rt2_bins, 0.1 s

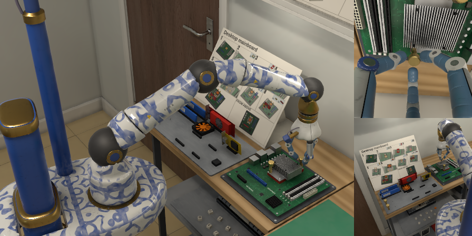R 666 -74 75, -1 -1 -100, 19 98 -1, 25, tips 0 -20 147, 18 10 147, -18 10 147. Base. Camera -156 -1246 1212, 27 77 -57, 94 -35 -4

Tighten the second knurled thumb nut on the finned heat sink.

0 128 128 128 128 128 170 211 128 128 128 128 128 128 128 128 128 128 128 128
